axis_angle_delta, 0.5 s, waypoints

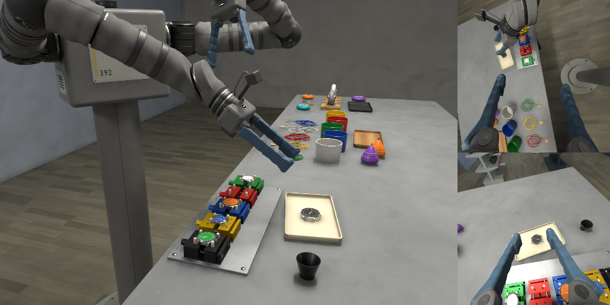R 669 144 137, 67 45 -59, 56 -83 0, 58. L 372 205 324, 37 -23 -90, -91 -27 -30, 124. Camera 1159 -356 388, -77 55 -33, 58 81 0

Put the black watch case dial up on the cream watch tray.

done
